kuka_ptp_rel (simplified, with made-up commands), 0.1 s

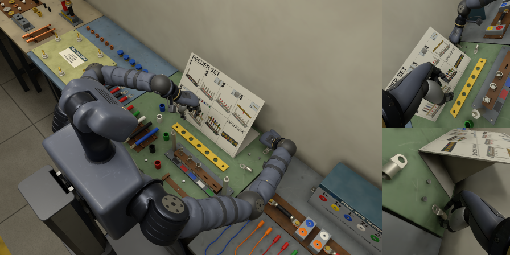R joints 53 19 -46 44 81 -53 -96, 716 -165 822, 46 -3 -89, 7 100 0, 15, tips 15 26 125, 15 68 126, 6 43 74, -10 40 66, -22 39 59. L joints 62 46 -64 126 52 -78 43, 476 104 1006, 0 0 -100, -87 50 0, 18, tips 15 -24 125, 15 -70 125, 7 -44 74, -10 -40 66, -22 -39 60. Torso joints 729. Base. Camera -94 -491 2027, 42 43 -80, 72 -70 0

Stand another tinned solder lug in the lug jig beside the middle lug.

R: PTP_REL {A1 -0.06, A2 -0.17, A3 0.05, A4 -0.36, A5 0.06, A6 0.14, A7 -0.33}
R: GRIP(14.9)
L: GRIP(17.4)
